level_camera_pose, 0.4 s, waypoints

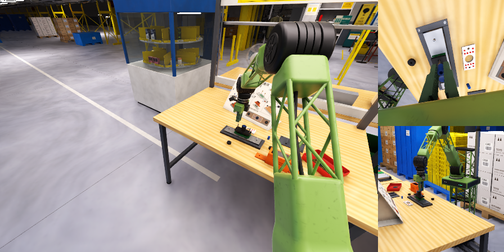R 314 562 842, 0 100 1, 62 -1 78, 13. Base. Camera 666, 0 58 82, 100 0 0
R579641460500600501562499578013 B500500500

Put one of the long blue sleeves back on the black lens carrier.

R579640458500600500563500578008
